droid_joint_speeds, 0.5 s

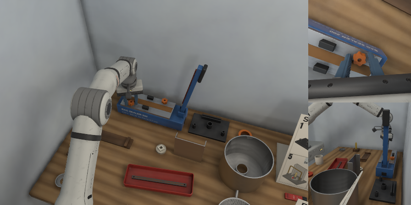R joints -6 49 72 0 59 161, 721 72 93, 0 0 -100, -42 91 0, 35. Torso joints 452. Camera -16 -270 1062, 61 19 -77, 29 -96 -1

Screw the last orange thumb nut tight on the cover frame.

[0.00, 0.00, 0.00, 0.00, 0.00, -1.89, 0.68, 0.000]
